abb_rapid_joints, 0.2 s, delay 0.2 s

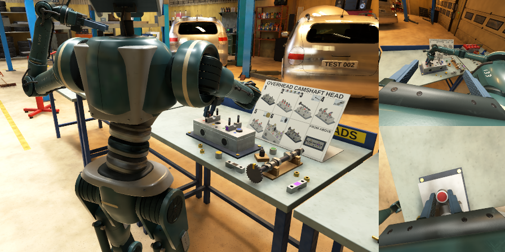R joints 66 13 -65 62 -113 76 -21, 598 -25 115, 15 31 -94, 89 -45 0, 28. L joints 16 66 61 133 -48 88 7, 239 270 531, 55 -77 -31, -81 -58 0, 110. Torso joints 490. Base. Camera -661 -530 554, 84 41 -35, 43 -90 -1
T_ROB_R: MoveAbsJ [65.7,12.6,-64.9,61.7,-112.8,75.7,-21.4], vmax, fine, tool0;
T_ROB_R: g_MoveTo 28.4;
T_ROB_L: MoveAbsJ [16.3,65.8,61.3,132.7,-47.6,87.9,7.3], vmax, fine, tool0;
T_ROB_L: g_MoveTo 110.0;
Set_torso [489.7];
Set_base [0.0,0.0,0.0];

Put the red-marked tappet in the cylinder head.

T_ROB_R: MoveAbsJ [64.9,12.3,-65.3,60.8,-113.1,74.5,-22.0], vmax, fine, tool0;
T_ROB_R: g_MoveTo 18.5;
